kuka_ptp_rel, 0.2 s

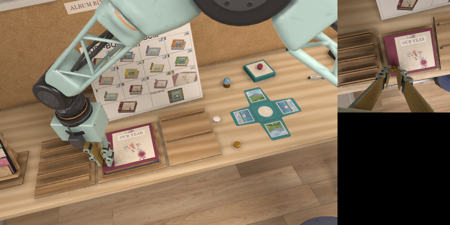R joints 28 51 80 -1 50 80, 836 -435 58, -1 -1 -100, -95 31 1, 20. Torso joints 71. Base. Camera 634 46 778, -5 -65 -76, -98 19 -11

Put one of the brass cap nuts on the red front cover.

PTP_REL {A1 0.05, A2 0.02, A3 -0.05, A4 0.23, A5 -0.19, A6 17.70}
GRIP(0.0)
